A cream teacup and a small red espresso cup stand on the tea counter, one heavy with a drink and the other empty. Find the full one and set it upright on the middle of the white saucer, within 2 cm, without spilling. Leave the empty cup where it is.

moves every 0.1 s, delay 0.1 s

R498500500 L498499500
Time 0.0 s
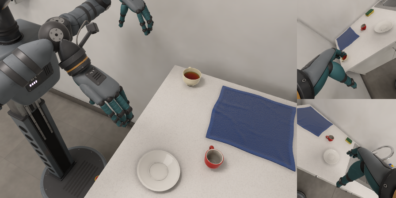C547 R476614344500600500589500455096t515488623i521606624m504606625r487607622l472604602e407588311 L487614448500600500411500545096t515512623i521394624m504394625r487393622l472396602e447612503

Lt500501499i500498499
Lt500508497i500491496m500495498r500498499
L498500499t499515492i500484491m500490494r500492495l499495497
Lt501520487i500478485m500481487r500485490l499489492
R498499499 Lt502518486m500481486r500482488l498482484
Lt499510491i500489489r500488491l499486487
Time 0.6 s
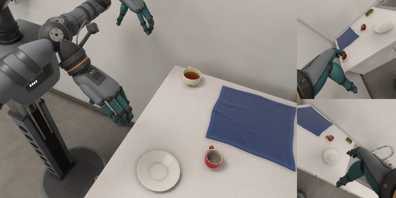C547 R476614345500600500589500455096t515488623i521606624m504606625r487607622l472604602e408588312 L487614448500600500411500545096t515525617i521381618m504384620r487386617l471391599e448612503

Lt499506495m500493494r500492494
Lt499502497r500494495l499496495
Lt500499500i500501501m500501501r500498498l500499498
R495498497 L505500500t500494505i500508506m500507506r500508506l502506507
R490494493 L514501499t500488509i500513510m500512510r500512510l502505506
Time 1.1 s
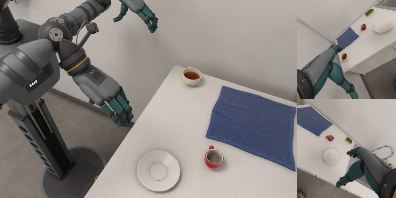C547 R476614344500600500589500455096t515488623i521606624m504606625r487607622l472604602e407588311 L487614448500600500411500545096t515536607i521370607m504370609r487371606l470377586e447612503

R483488486 L526504499t500488509i500513509m500512509r500512509l501505505
R476483479 L538508499t500490507i500504504m500506504r500505504l500505504
R471480476 L544513498t500495503i500502501m500502501r500503502
R468478474 L546517498t500499501i500503501m500502500
R469479475 L546521500t500507496i500503502m500502502l500499499
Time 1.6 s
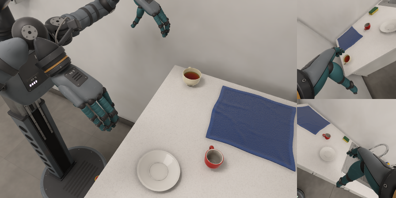C547 R467607336500600500589500455096t515488623i521606624m504606625r487607622l472604602e398588306 L504618447499600500411499546096t515522618i521382617m504382618r487383616l472388597e454614498

R472480478 L545525500t500502499
R478484482e479494497 L544528499t500497501i500498499m500499500
R484489487e483493499 L543530499t500485505i500505501m500503500
R490494493 L540533499t500499500i500501500m500501500
L538535499t500499500i500499500
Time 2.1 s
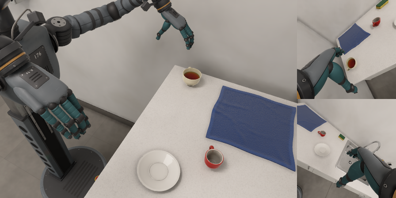C547 R454598325500600500589500455096t515488623i521606624m504606625r487607622l472604602e385586303 L529632448499600500411499545096t515520618i521385618m504384620r487384617l473390598e462619491

L536537499t500494502i500502501m500502501
L533539499t500483505i500508503m500505501
L528539500t500504499i500499500m500499500l499497498
L521538500i500496499
L512531499
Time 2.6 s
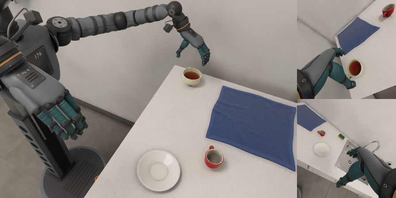C547 R453597324500600500589500455096t515488623i521606624m504606625r487607622l472604602e385586303 L548651448499600500411499546096t515509622i521391621m504388621r487384617l473390598e469626481

L505522499
L501511500
hold
L498499499
L498499499
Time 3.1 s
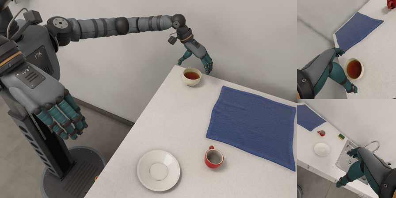C547 R453597324500600500589500455096t515488623i521606624m504606625r487607622l472604602e385586303 L553664448500600500411500545096t515521618i521385619m504385620r487384617l472387596e470629479

hold
hold
hold
R497500499 L496498499
hold
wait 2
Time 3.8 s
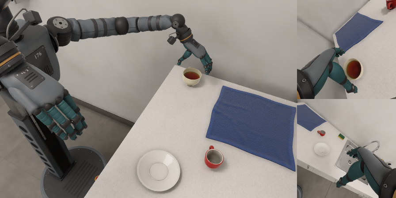C547 R453597324500600500589500455096t515488623i521606624m504606625r487607622l472604602e385586303 L553664448500600500411500545096t515521618i521385619m504385620r487384617l472387596e470629479

hold
L498505499t500494503i500505503m500505503r500506503l500505504
L498511498
L498516498t500494503i500506503m500505503r500505503
L498518499t500496502i500506503m500505503r500504503l500506504e499503500
L498516499t500497502m500505502r500504502l500507504e498503500
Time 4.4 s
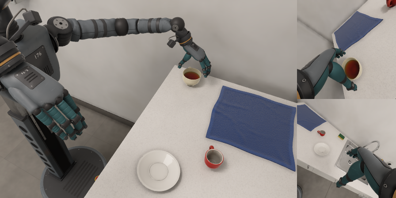C547 R453597324500600500589500455096t515488623i521606624m504606625r487607622l472604602e385586303 L553669447500600500411500545096t515516621i521390622m504389623r487390619l472391599e469631479

L498511500t500497502i500504502m500505502r500505501
L498508500t500496502i500504502m500505501r500506500
L498504500t500495502m500504500r500506500l500499500
Li500503501m500505500r500506500
Lt500495501m500504500r500506500
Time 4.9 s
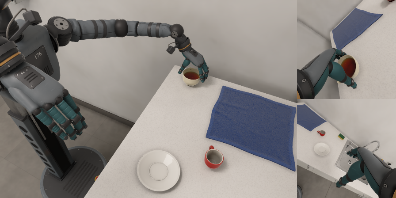C547 R453597324500600500589500455096t515488623i521606624m504606625r487607622l472604602e385586303 L553675447500600500411500545096t515511623i521396625m504397626r488397621l472398603e469632480

Lt500494501i500499500m500505500r500506500l501501501
Lt500494500m500505500r500506500l501503502
Lt500501500m500505500r500506500l500504502
Lt500502500m500505500r500506500l500504502
L499499499m500505500r500506500l500502501
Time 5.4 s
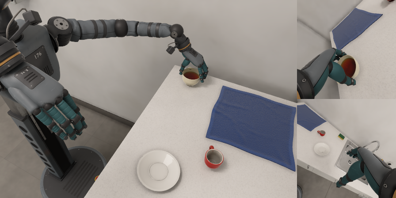C547 R453597324500600500589500455096t515488623i521606624m504606625r487607622l472604602e385586303 L552675447500600500411500545089t515505624i521397625m504404625r488407621l472400605e469632480

Lm500505500r500506500l500497499
Lm500505500r500506500l500501500
Lt500496501i500503501m500501500r500496500l500505502
Lt500487502i500507502m500502500r500494500
Lt500479503i500511503m500504500
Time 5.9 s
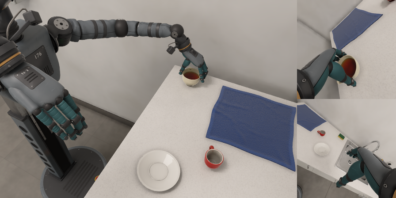C547 R453597324500600500589500455096t515488623i521606624m504606625r487607622l472604602e385586303 L553675447500600500411500545090t515508624i521397625m504408625r488414621l473405607e469632480

Lt500479502i500510502m500506499
Li500511502m500508499
Lt500483502
Li499509502
hold
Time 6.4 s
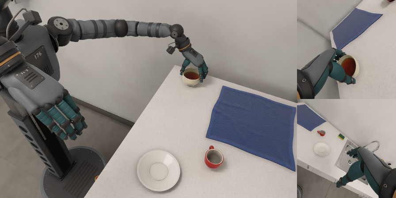C547 R453597324500600500589500455096t515488623i521606624m504606625r487607622l472604602e385586303 L553675447500600500411500545081t515501625i521401626m504407625r488408621l473410609e469632480

hold
hold
L497494499
L497488498
L496478494
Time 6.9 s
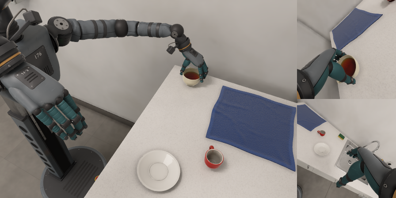C547 R453597324500600500589500455096t515488623i521606624m504606625r487607622l472604602e385586303 L552675447499600500411499546083t515502626i521400626m504408625r488408621l473410609e469632480

L493472487
L489474474
L485480463
L482489456
L481496454
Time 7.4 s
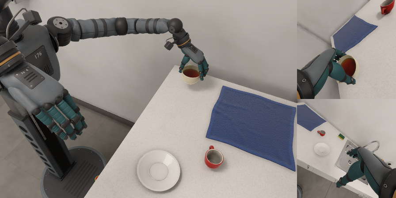C547 R453597324500600500589500455096t515488623i521606624m504606625r487607622l472604602e385586303 L549663436500600500411500545083t515502626i521400626m504408625r488408621l473409609e470630479

L480499453
L480498453
L480498453
L481499454
L481498454e509502472
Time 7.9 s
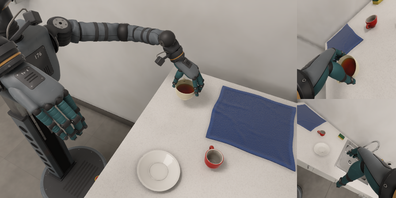C547 R453597324500600500589500455096t515488623i521606624m504606625r487607622l472604602e385586303 L539663410500600500411500545083t515502626i521400626m504407625r488408621l473409609e474633470

L481498454e509500469
L481498454e507502467
L481499454t499484502m501508500e505503465
L481499454e504500463
L481499454e502499462
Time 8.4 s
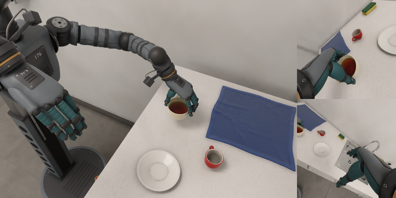C547 R453597324500600500589500455096t515488623i521606624m504606625r487607622l472604602e385586303 L530663384500600500411500545083t515502626i521400626m504407625r488408621l473409608e478634453

L481498454e500498460
L481498454e497497460
L481498454e495494459
L481499455
L481500456
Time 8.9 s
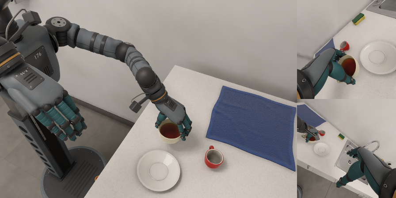C547 R453597324500600500589500455096t515488623i521606624m504606625r487607622l472604602e385586303 L520663358500600500411500545083t514502626i521400626m504407626r488408621l473409608e478632432

L482501458
L485505465
L487509472
L492511484t501484502
L496510495
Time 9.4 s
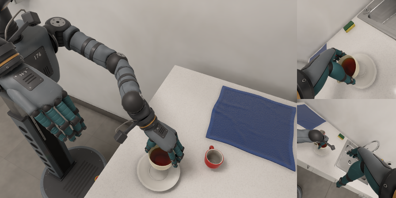C547 R453597323500600500589500455096t515488623i521606624m504606625r487607622l472604602e385586303 L512665337500600501411499545083t514502626i521400626m504407626r488408621l473408608e471630411

L499506501
hold
hold
hold
hold
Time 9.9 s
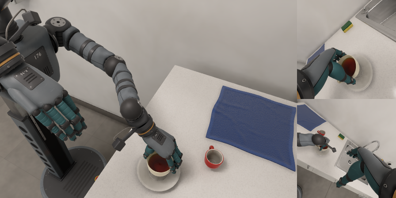C547 R453597324500600500589500455096t515488623i521606624m504606625r487607622l472604602e385586303 L511669334500600500411500545083t515502626i521400626m504407626r488408621l473408608e470631410

hold
L499498503
L500498504
hold
hold
